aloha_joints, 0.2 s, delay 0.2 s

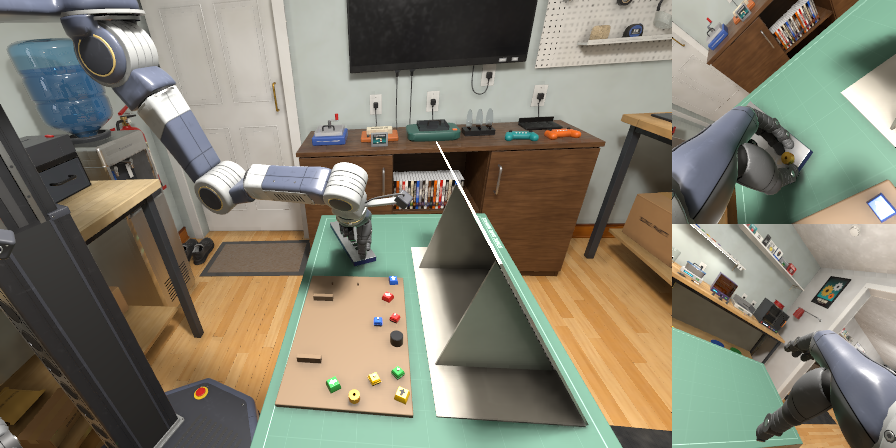R joints 59 96 -135 128 -23 -74 127, 485 -237 250, 64 -5 -77, 76 -6 64, 96, tips 15 -12 123, 21 106 124, 4 106 125, -13 107 122, -28 104 102. L joints 17 30 -20 65 -26 -104 104, 489 359 33, 1 0 -100, 31 -95 0, 20, tips 15 -30 124, 24 -64 126, 6 -64 126, -10 -41 66, -21 -39 59. Torso joints 690. Base. Camera 734 -235 471, -40 77 -49, 90 43 -7
[0.298, 0.526, -0.353, 1.141, -0.453, -1.815, 1.812, 0.20, 0.015, -0.030, 0.124, 0.024, -0.064, 0.126, 0.006, -0.064, 0.126, -0.010, -0.041, 0.066, -0.021, -0.039, 0.059, 1.037, 1.677, -2.363, 2.233, -0.399, -1.290, 2.214, 1.00, 0.015, -0.012, 0.123, 0.021, 0.106, 0.124, 0.004, 0.106, 0.125, -0.013, 0.107, 0.122, -0.028, 0.104, 0.102, 0.690, 0.000, 0.000, 0.000]

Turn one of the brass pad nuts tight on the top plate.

[0.221, 0.665, -0.233, 0.923, -0.400, -1.936, 2.096, 0.20, 0.015, -0.030, 0.124, 0.024, -0.065, 0.126, 0.006, -0.063, 0.126, -0.010, -0.041, 0.065, -0.021, -0.039, 0.059, 1.038, 1.677, -2.364, 2.235, -0.401, -1.291, 2.214, 1.00, 0.015, -0.012, 0.123, 0.021, 0.106, 0.124, 0.004, 0.106, 0.125, -0.013, 0.107, 0.122, -0.028, 0.104, 0.102, 0.690, 0.000, 0.000, 0.000]
